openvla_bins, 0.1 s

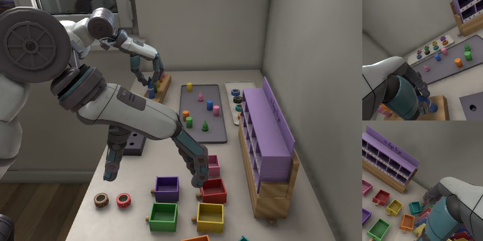R -46 84 469, 4 84 55, 100 -2 -4, 119, tips 21 -14 152, 30 130 154, 6 130 155. L -117 -147 1051, 10 80 58, -97 20 -10, 10, tips 20 -41 152, 34 -68 154, 9 -75 155. Base. Camera 554, -4 -84 -55

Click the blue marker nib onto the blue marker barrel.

128 128 128 128 128 128 255 128 128 128 128 128 128 128 128 128 128 128 128 128 128 128 47 128 129 128 128 124 128 128 127 128 128 128 128
